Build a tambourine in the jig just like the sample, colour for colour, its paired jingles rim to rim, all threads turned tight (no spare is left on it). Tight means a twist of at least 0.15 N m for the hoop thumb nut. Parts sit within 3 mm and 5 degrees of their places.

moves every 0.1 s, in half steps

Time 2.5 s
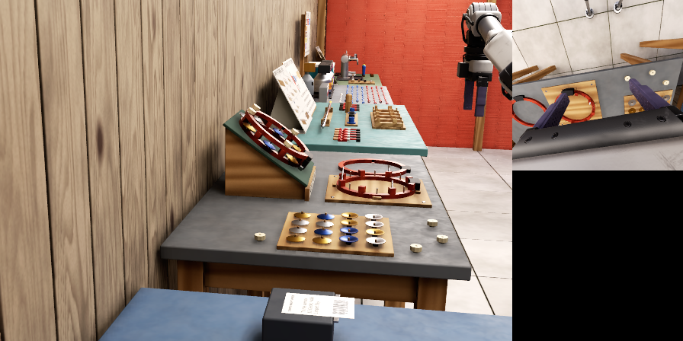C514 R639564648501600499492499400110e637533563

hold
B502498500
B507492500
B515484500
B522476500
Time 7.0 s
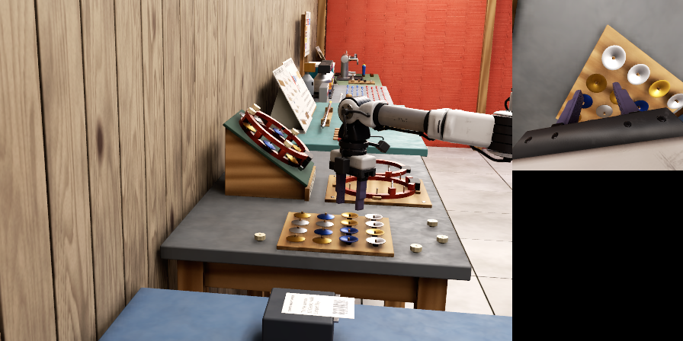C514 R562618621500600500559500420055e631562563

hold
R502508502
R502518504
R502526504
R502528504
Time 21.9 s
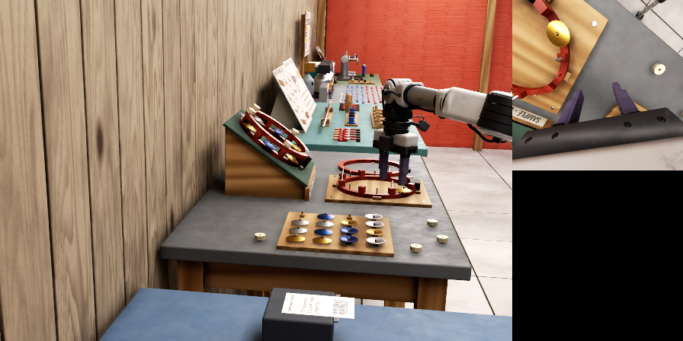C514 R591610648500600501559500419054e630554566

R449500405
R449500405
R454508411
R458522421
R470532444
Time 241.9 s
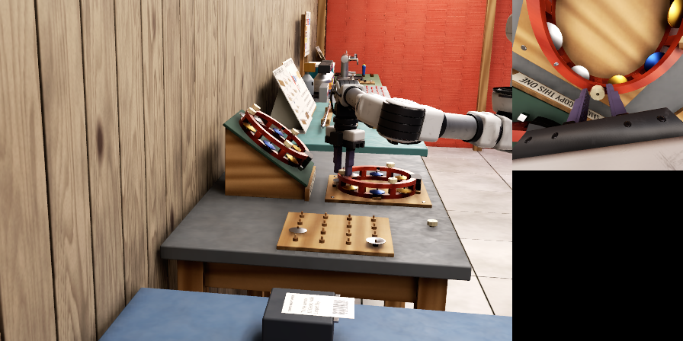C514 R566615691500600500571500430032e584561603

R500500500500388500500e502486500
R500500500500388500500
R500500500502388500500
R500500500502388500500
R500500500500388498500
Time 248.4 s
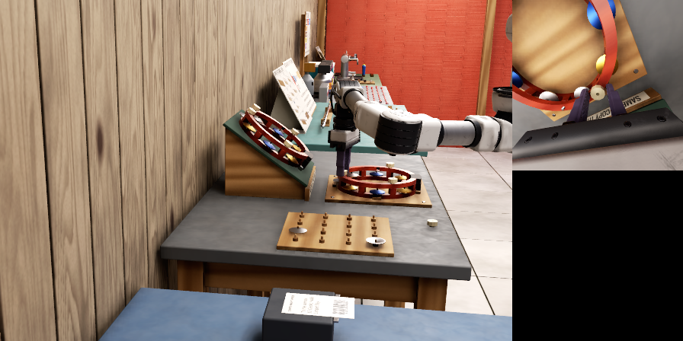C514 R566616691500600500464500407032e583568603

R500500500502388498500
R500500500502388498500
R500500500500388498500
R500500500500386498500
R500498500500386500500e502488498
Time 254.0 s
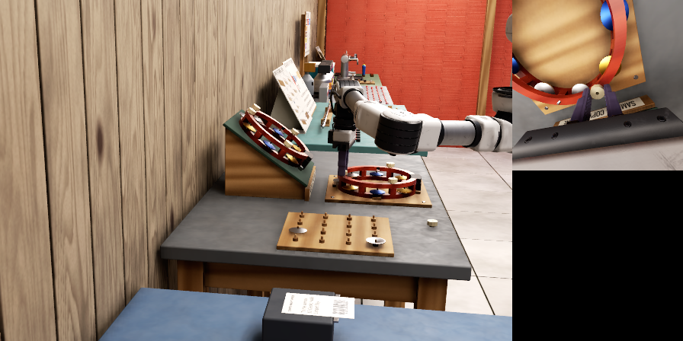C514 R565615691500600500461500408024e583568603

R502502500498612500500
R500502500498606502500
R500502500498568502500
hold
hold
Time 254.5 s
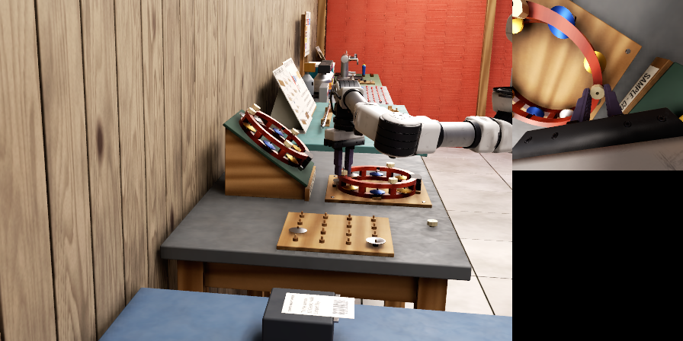C514 R566616691500600500415500447024e583570603

hold
R500502498500500500510
R500502498500500500508
hold
hold
R500502500
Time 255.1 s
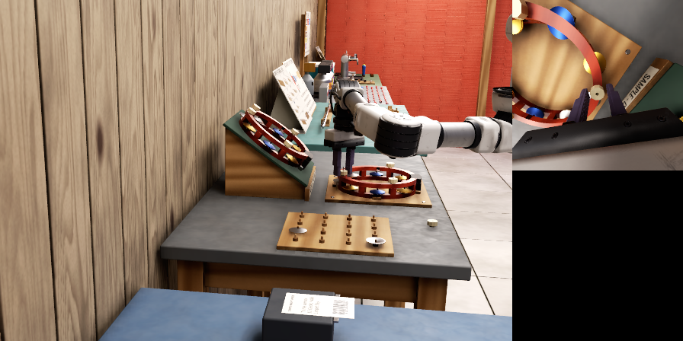C514 R566616691500600500415500447032e583570603

hold
R500500500500474500500
R500500500500430500500
R500500500500400500500e500496500
R500500500500390498500
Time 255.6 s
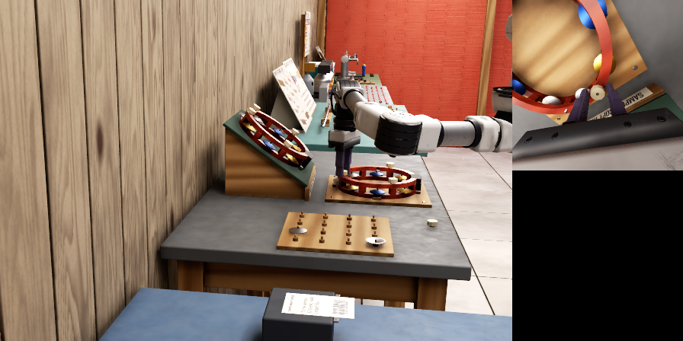C514 R566616691500600500454500411032e583569603

R500500500502388498500
R500500500500386500500
R500498500500386500500
R500498502502388498500
R500500500502388498500
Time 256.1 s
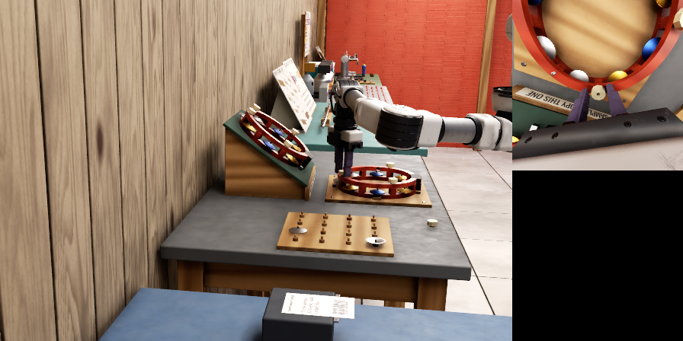C514 R566616691500600500554500416032e584565603

R500500500500388500500
R500500500500388500500e502490498
R500500500502388500500
R500500500502388498500
R500500500502388498500
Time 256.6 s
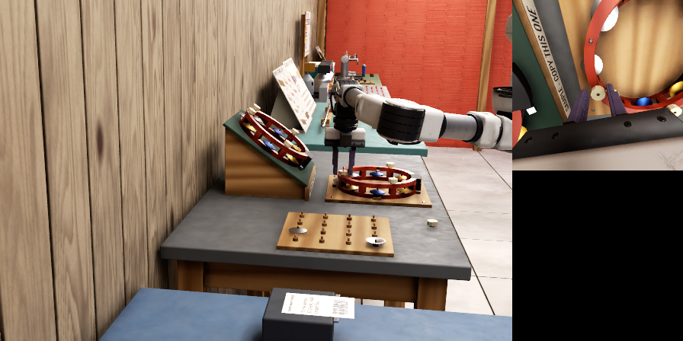C514 R566616691500600500600500505032e584562603

R500500500500386500500
R500500500500386500500
R500500500502388500500
R500500500502388498500
R500498500500388498500e502484502
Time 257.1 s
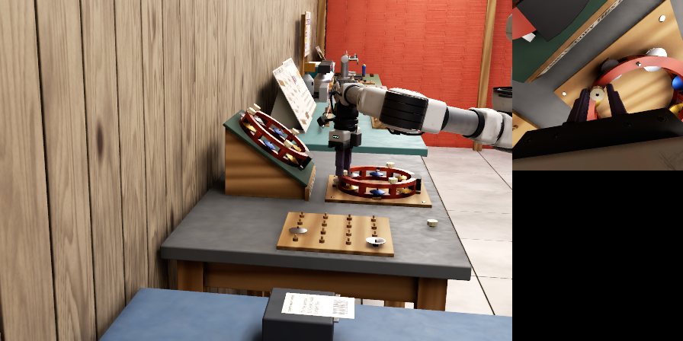C514 R566616691500600500545500589032e585556603

R500498500500388500500
R500500500500388500500
R500500500502386500500
R500500500502386500500
R500500500500388498500
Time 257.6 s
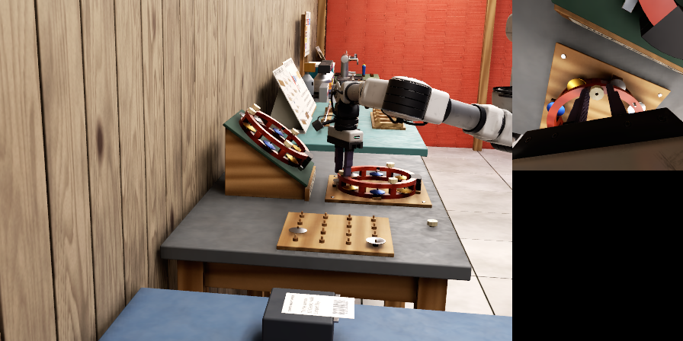C514 R566616691500600500445500584032e587549603

R500500500500388498500
R500500502502388500500e506476506
R502500500502412500500
R500498500500456500500
hold
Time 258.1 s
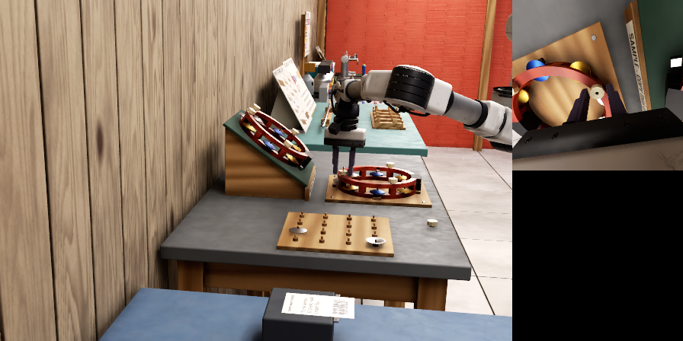C514 R566615691499600500404499527032e588543604

R500500500
R500502500500502498468
hold
R500500500500500500500
hold
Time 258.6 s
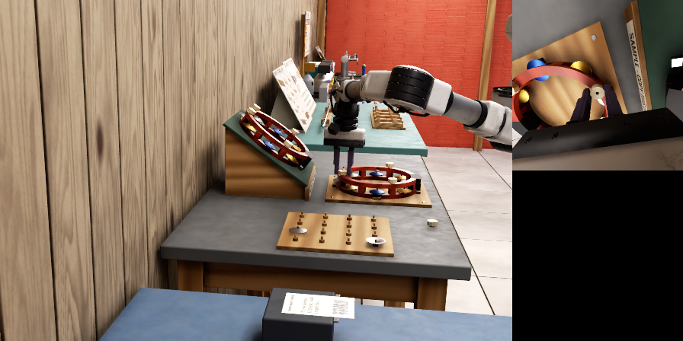C514 R566616691500600500404500527024e588544605

hold
hold
R500500500500526502500
R500500500500570502500
R500502500500600502500
R500502500500610502500
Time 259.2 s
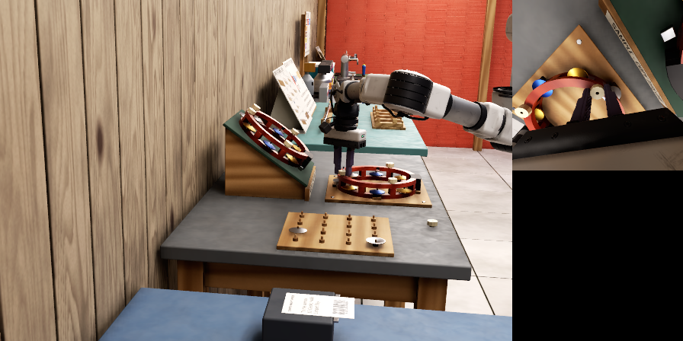C514 R566616691500600500425500566024e587547604

R498502500500612502500
R498502500500614502500e492536497
R498502500500614502500
R500502500500612502500
R498502500500612502500
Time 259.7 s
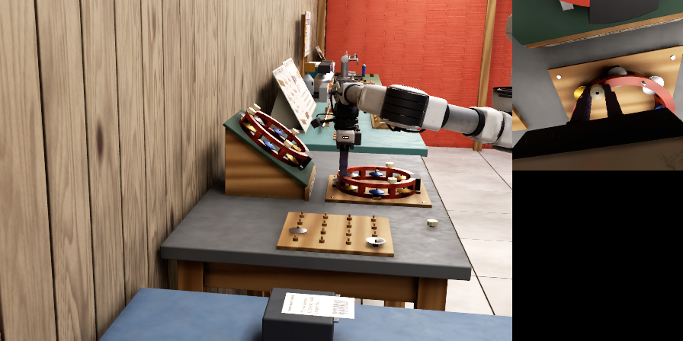C514 R566616691500600500519500598024e586554603

R498502502500612500500
R500502502500612500500
R500502502500614502500
R500502502500614502500
R500502502500612502500
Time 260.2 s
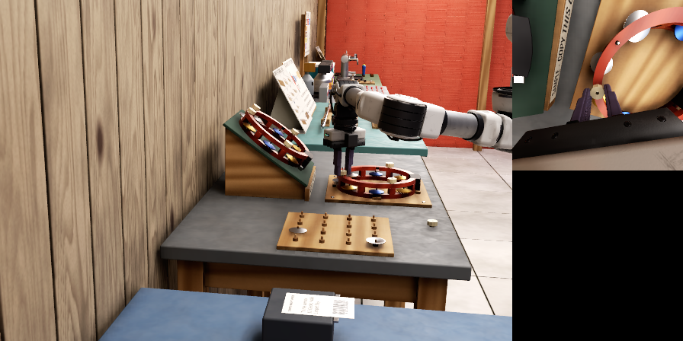C514 R565616691500600500595500532024e585560602

R502502502498612502500
R502502502498614502500
R502502502500614500500e496522502
R502502502500614500500
R502502502500612500500
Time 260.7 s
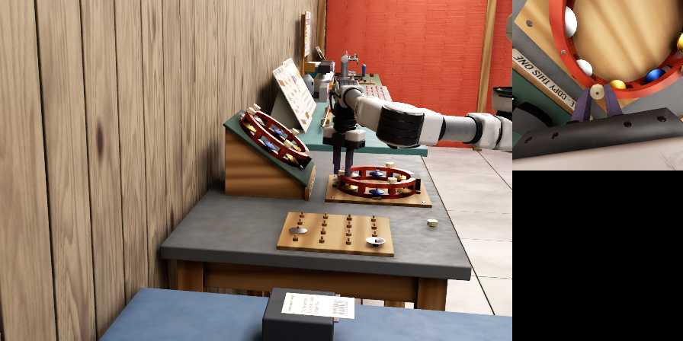C514 R565616691500600500582500443024e584564603

R502502502500612500500
R502502502500614502500
R502502500498614502500
R504502500498612502500
R502502500498612500500e498518500
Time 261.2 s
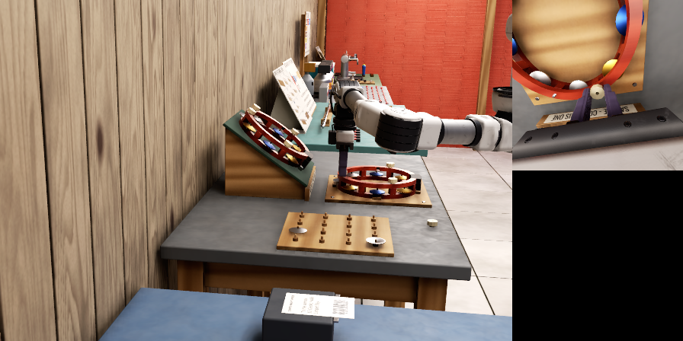C514 R565616691499600500481500402024e583567603

R502502500498614500500
R502502500498614500500
R502502500498588500500
R500502500498544500500
hold
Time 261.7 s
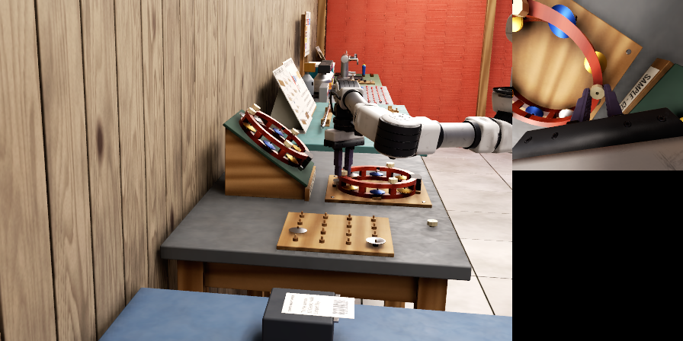C514 R566616691500600500415501447024e583570603

hold
R500502498500498502510
R500502498500498502508
hold
R500502500498500500500
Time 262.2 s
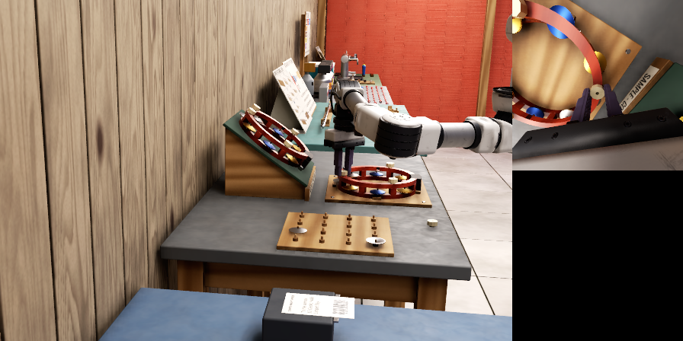C514 R566616691500600501415500447024e583570603

hold
hold
R500498500500492500500
R500500500500454500500
R500500500502412500500
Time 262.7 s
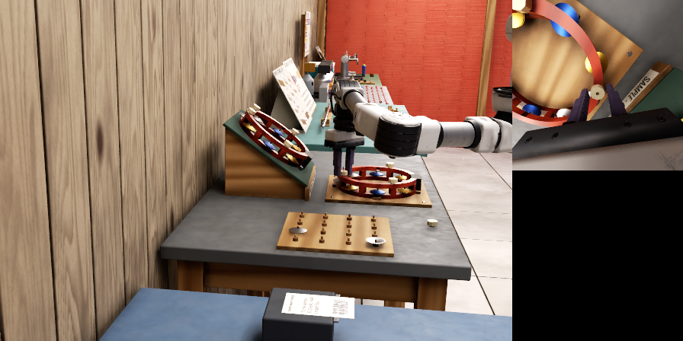C514 R566616691500600500423500436032e583569603

R500500500502390500500
R500500500500388498500e500494500
R500500500500388498500
R500500500502388498500
R500498500502386500500
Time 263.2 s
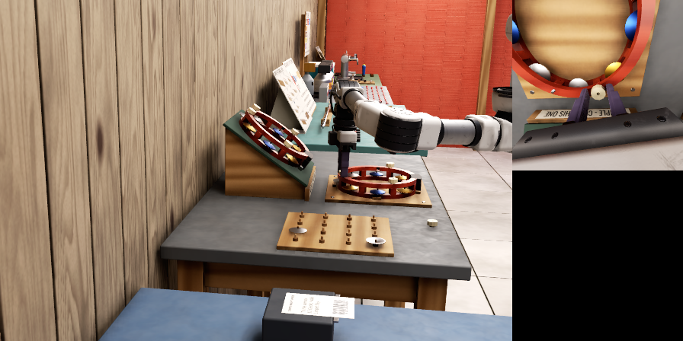C514 R566616691500600500515500401032e583567603

R500500500500386500500
R500500500500388498500
R500500500502388500500e502492498
R500500500502388500500
R500500500502388498500
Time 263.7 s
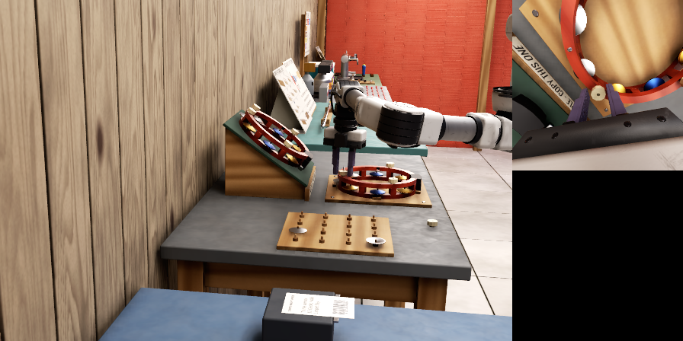C514 R566616691500600500589500455032e584563603

R500500500500388498500
R500498500500388500500
R500498500500386500500
R500500500502386500500
R500500500502388500500
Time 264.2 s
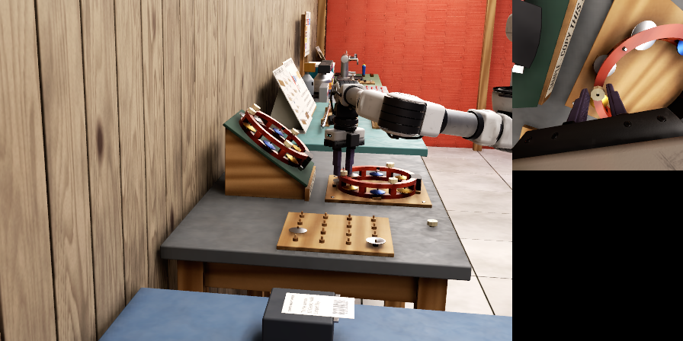C514 R566616691500600500578500563032e585558603

R500500500500388498500e502486502
R500500500500388498500
R500500500502388500500
R500498500502388500500
R500500500500388500500
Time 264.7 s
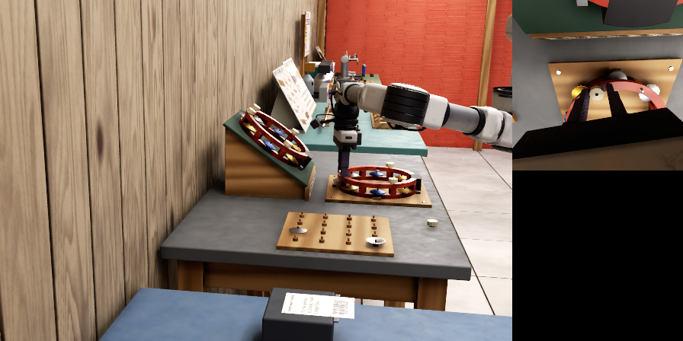C514 R566616691500600500485500599032e586552603

R500500500500386498500
R502500500502386498500e506478504
R500498500502388500500
R500500500500396500500
R500500500500434500500
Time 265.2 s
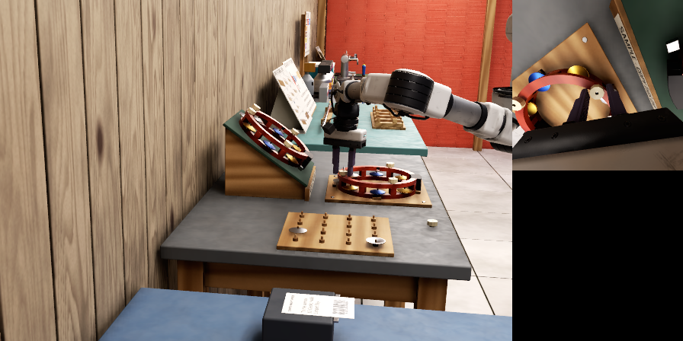C514 R566616691500600500407500538032e588545604

R500500500500476500500
hold
R500500500500500500468
hold
hold
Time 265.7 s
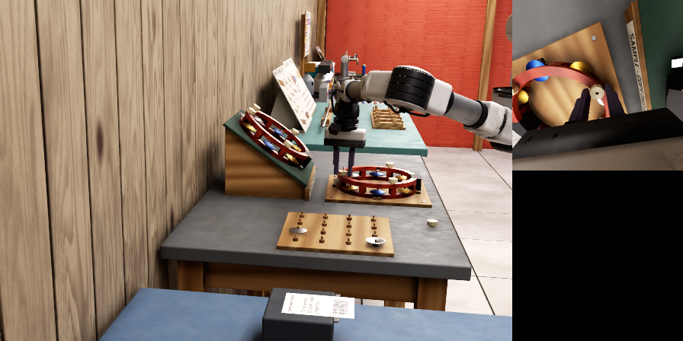C514 R566616691500600500404500527025e588544604

hold
hold
hold
R500500500500508500500
R500500500500546500500
R500502500500584500500
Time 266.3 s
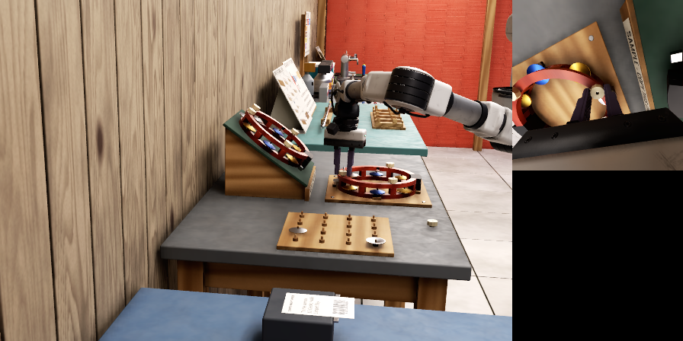C514 R566616691500600500409500541024e588545604

R498502500498604500500e490534497
R498502500498608500500
R498504500500608502500
R500504500500606502500
R500504500500606502500
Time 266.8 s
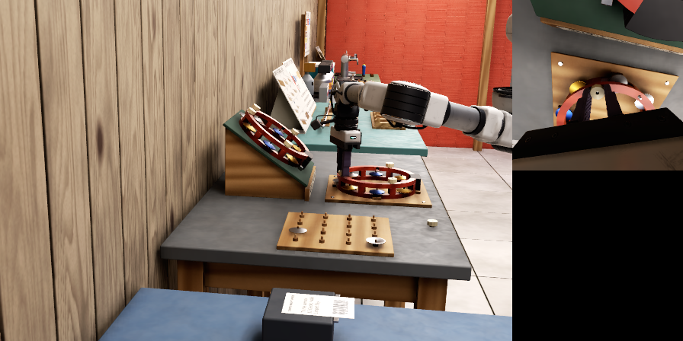C514 R566616691500600500473500596024e586552603

R500504502500608500500
R498504502500608500500
R498504502500608502500
R500502500500608502500
R500502500498608502500
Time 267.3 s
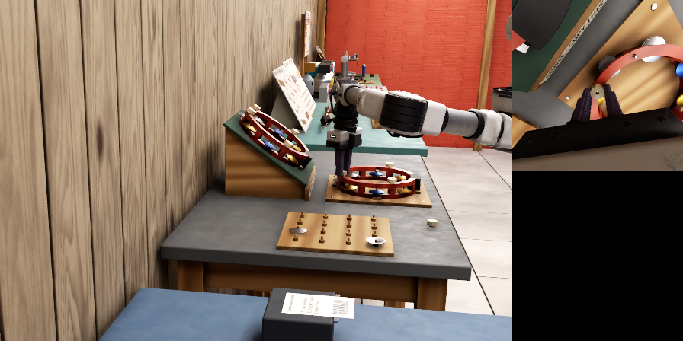C514 R566616691500600500574500568024e585558602

R500502502498608502500e494524502
R500502502498608500500
R502502502500608500500
R502502502500610500500
R502502502500610502500
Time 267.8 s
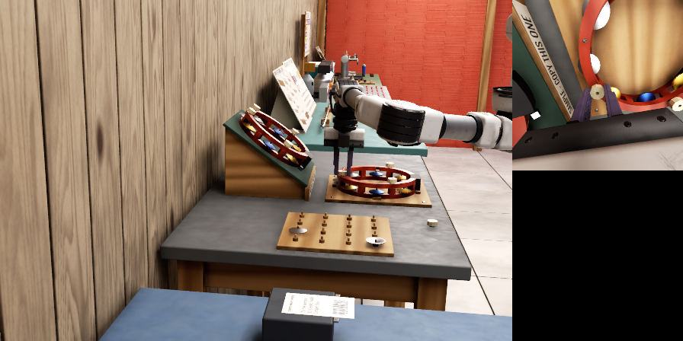C514 R565616691500600500597500474024e584563603

R502502502500608502500
R502502502498608502500
R502502500498602500500
R502502500500564500500
R502502500500524500500
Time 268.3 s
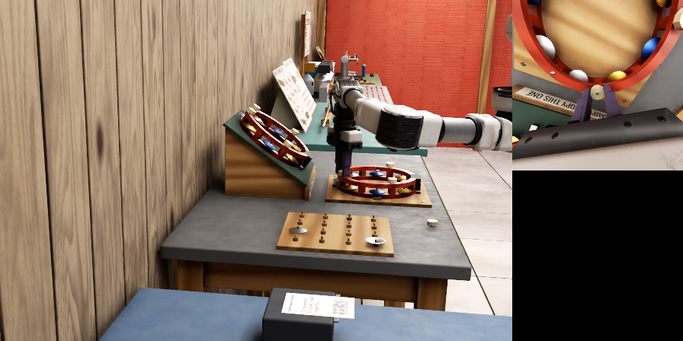C514 R565616691500600500543500410023e584566603

hold
hold
R502502500498526500500
R502502500498546500500
R502502500500534500500
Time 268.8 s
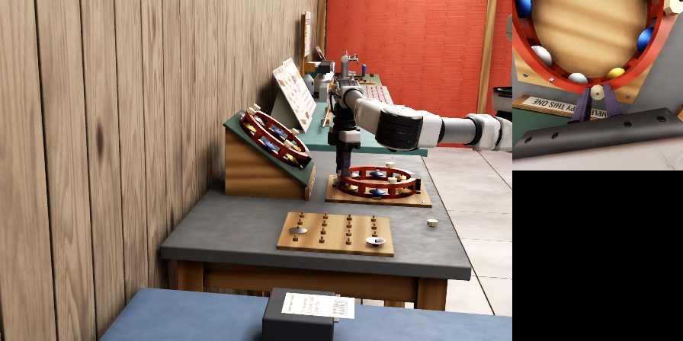C514 R565616691500600500531500405023e583566603

R502502500500514500500
hold
hold
R502502500500502500520
hold
hold
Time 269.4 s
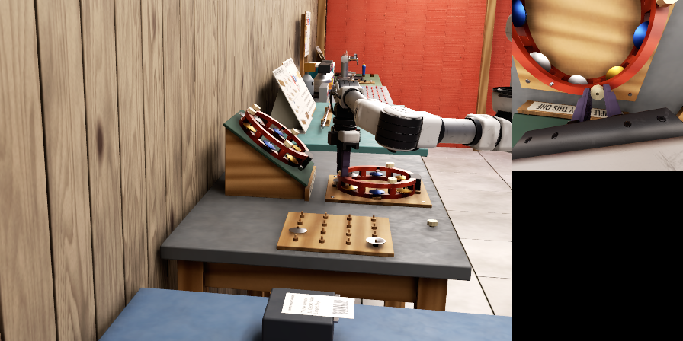C514 R565616691500600500522500402023e583566603

hold
hold
hold
R500488500
R500468500e500494500
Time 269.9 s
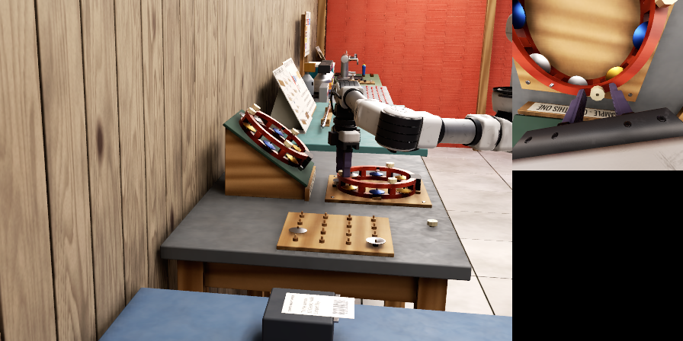C514 R566615691500600500521500402043e584566603

R500456500e500486502
R500456500
R500466500
R500484500
hold
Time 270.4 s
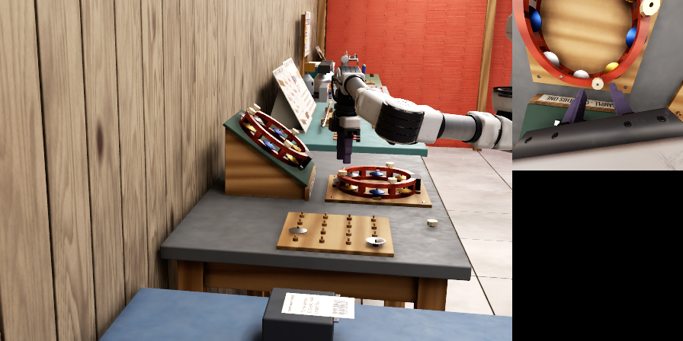C514 R566606691500600500521500402043e584562604

hold
B496498500
B484494500
B470489500
B458485500
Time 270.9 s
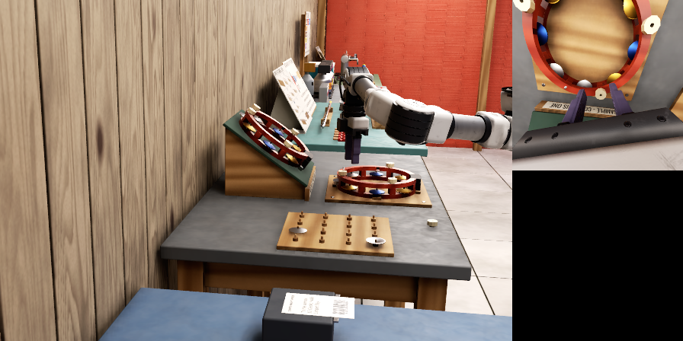C514 R574606694500600500521500402043e590562606

B455483499
B460485499
B472489500
hold
hold
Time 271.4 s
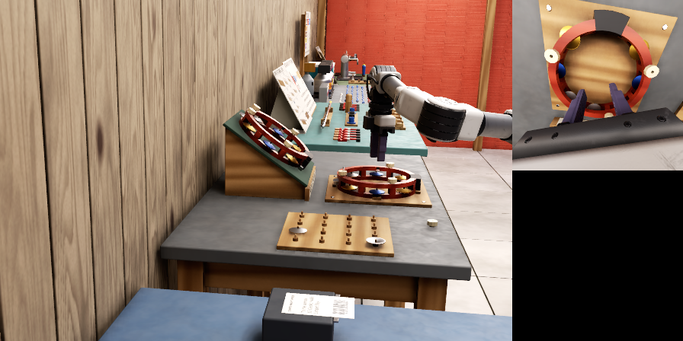C514 R591606699499600500521500402043e608562611

hold
hold
hold
hold
hold
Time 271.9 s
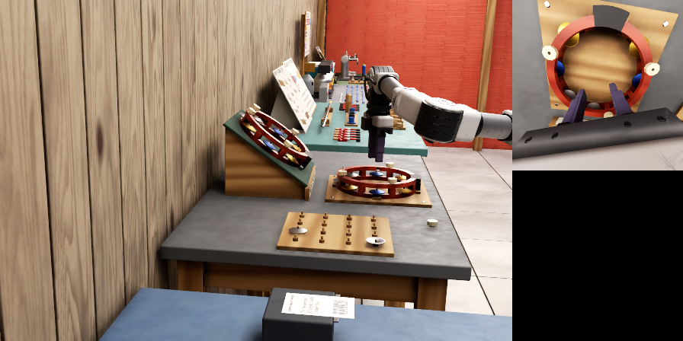C514 R589606698500600500521500402043e607562611

R503500488500484500500
R508500473500468500500
R511500459500462500500
R514502449500462500500
R516502443500462500500
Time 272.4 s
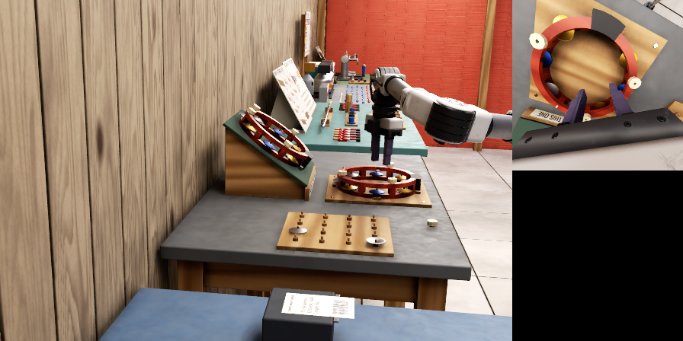C514 R592606689500600500549500413043e612561603

R516502443500462500500
R516502443500462498500
R516502443500462498500
R514502443500462500500
R514502443500462500500
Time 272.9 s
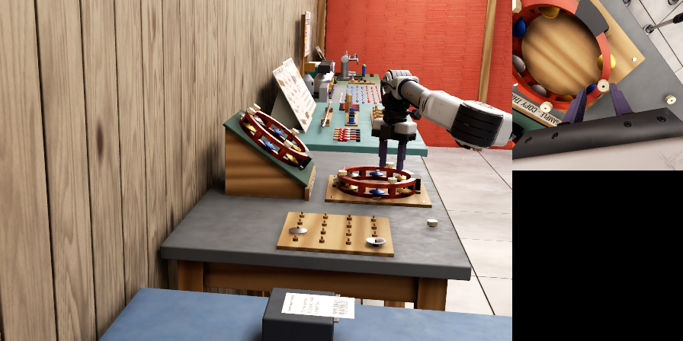C514 R597607673500600500576501435043e622561589

R516502443500462500500
R516502445500462500500
R516502445500462498500
R516500443500462498500
R516500443500462500500
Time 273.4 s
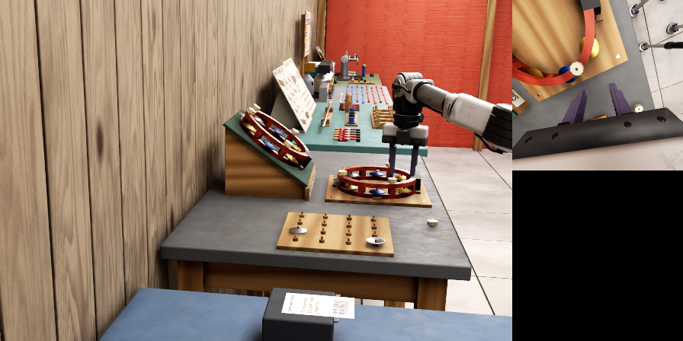C514 R601607658500600500594500467043e635561577

R516502443500462500500
R516502443500462500500
R514502443500462500500
R516502445500462500500
R516502445500462498500
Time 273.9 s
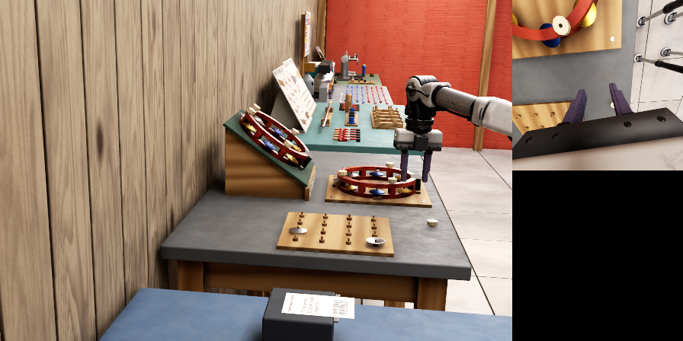C514 R606608643499600500600501502043e651561567

R516502443500462498500
R516502443500462500500
R516502443500462500500
R514504443500462500500
R514512445498464500500
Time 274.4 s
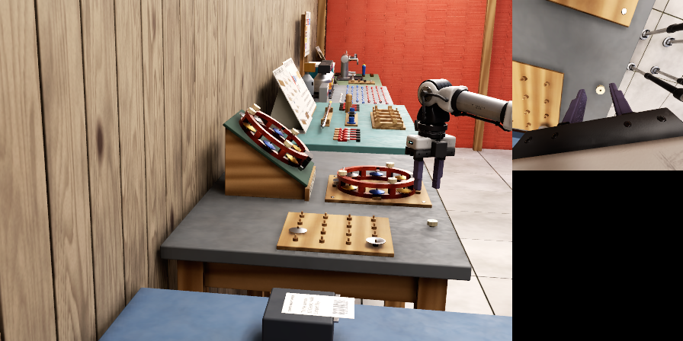C514 R610609627499600501593500537043e668561561

R515522451498464498500
R511532463500462498500
R506538473500462500500
R503532486500462500500
R502524496500464500500e506510498
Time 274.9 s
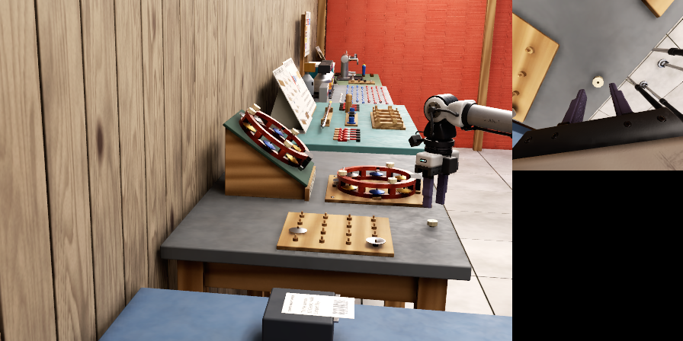C514 R612617620500600500574500567043e678564559

R500512500500478500500
R500504500
hold
hold
R500516500
R500532500
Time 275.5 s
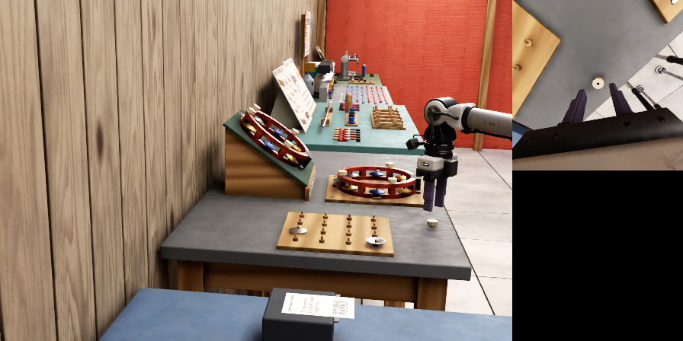C514 R612619620500600500570500571043e678565559

R500542500
R502542500
R502532500
R500520500
R500510500
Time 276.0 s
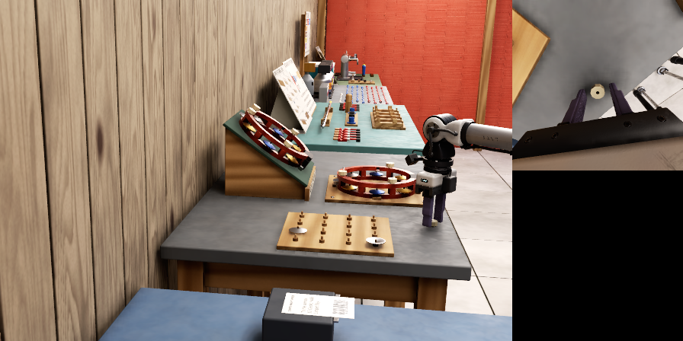C514 R612628620500600500570500571043e678569558

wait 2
R500500500500500500460
R500500500500500500460
R500500500500500500460
hold
R500500500500500500471
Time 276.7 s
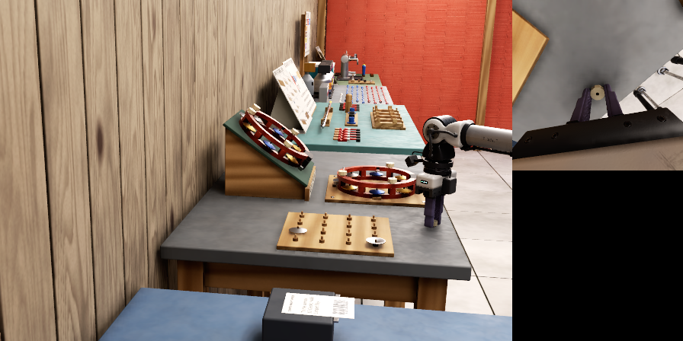C514 R612629620500600500570500571024e678570558

hold
hold
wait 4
R500486500500482500500
R500472500500466500500
R500454500500462500500
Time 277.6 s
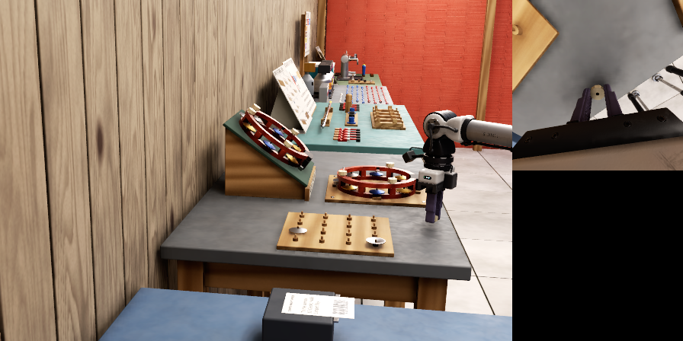C514 R612625620500600500558500582024e679568558

R498438502500462500500
R495428510500460500500
R490426523500460500500
R483436539500462500500
R474450556502462500500
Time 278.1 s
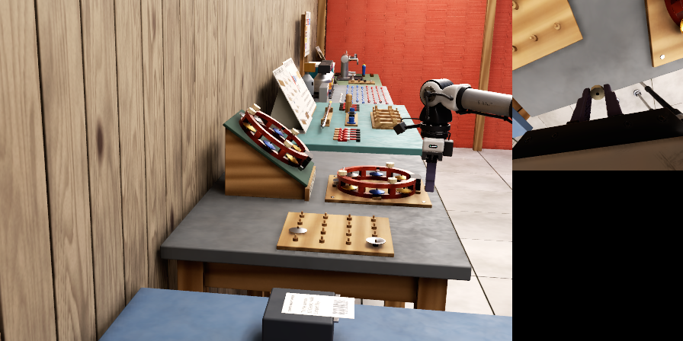C514 R609607626500600499525500597024e674555561

R469470566502462500500
R465486573500462500500
R463496575500460500500
R463498577502460502500e423478540
R465500577502462502500e427478543
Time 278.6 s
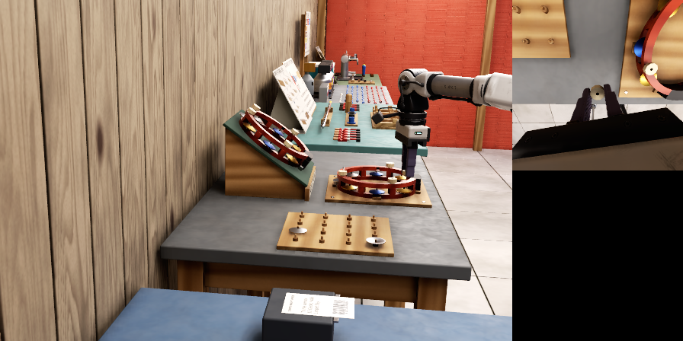C514 R600604646500600500488500599024e653545570

R465500577502462500500e427478549
R465500575500460500500e421502548
R463500575500460500500e423510550
R465500575502460500500e434498555
R465500577502462502500e440490560
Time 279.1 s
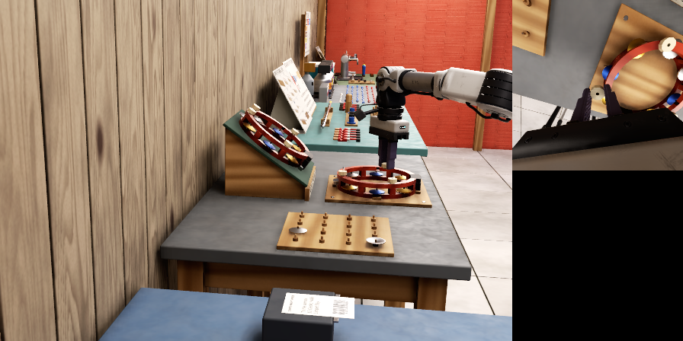C514 R590604666500600500453500588024e633543584

R465498577500462502500e436510559
R463500575500460500500e436518561
R463500575502460500500e447504566
R465500575500462500500e455492569
R465500575500462500500e459492571
